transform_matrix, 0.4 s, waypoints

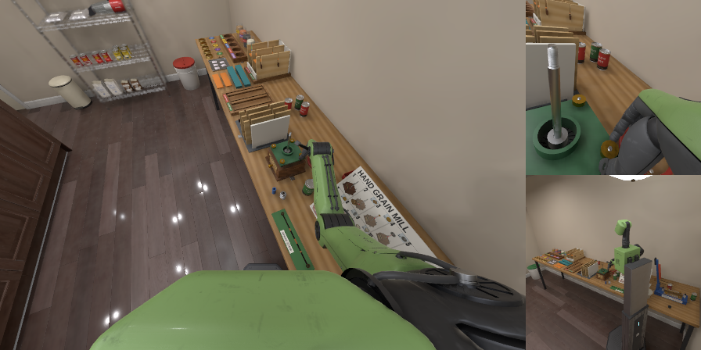R 658 -193 130, 16 28 -95, 86 -50 0, 13, tips 15 27 124, 15 66 126, 7 43 74, -10 40 66. Base. Head 0 58. Camera 119 0 803, 53 0 -85, 0 -100 0
matrix: 0.477 0.864 0.161 0.658 0.816 -0.504 0.283 -0.193 0.325 -0.003 -0.946 0.130; gripper: 0.013; thumb: 0.015 0.027 0.124; index: 0.015 0.066 0.126; middle: 0.007 0.043 0.074; ring: -0.010 0.040 0.066
base: 0.000 0.000 0.000
head: 0.000 1.011

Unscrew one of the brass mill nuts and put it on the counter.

matrix: 0.471 0.868 0.157 0.658 0.822 -0.497 0.277 -0.193 0.319 -0.001 -0.948 0.130; gripper: 0.000; thumb: 0.016 0.042 0.120; index: 0.017 0.049 0.121; middle: 0.007 0.043 0.073; ring: -0.010 0.040 0.065
base: 0.000 0.000 -0.001
